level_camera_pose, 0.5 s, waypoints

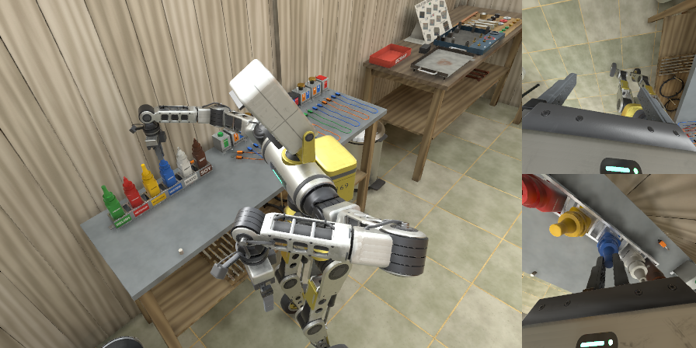R -516 890 1198, -1 100 0, -4 0 100, 15. L -72 734 454, 0 100 0, -37 0 93, 110. Base. Camera 1095, -6 65 76, 100 9 0
R371723549499600500496500600015 L482684364500600500463500593110 B500500500

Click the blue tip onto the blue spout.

R371725550500600500496500600000
